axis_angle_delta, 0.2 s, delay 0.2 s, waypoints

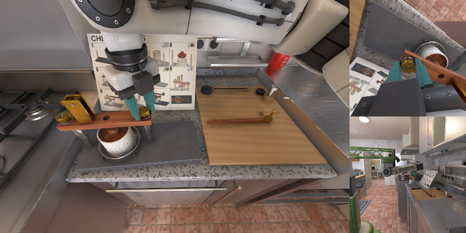R 764 200 179, 0 0 -100, -47 88 0, 34. Base. Head -14 48. Camera 519 176 410, 65 -16 -74, -24 -97 0

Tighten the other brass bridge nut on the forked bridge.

position: 0.0 0.0 0.0; rotation: 0.00 0.00 1.00 26.5; gripper: 2.3
base: 0.0 0.0 0.0
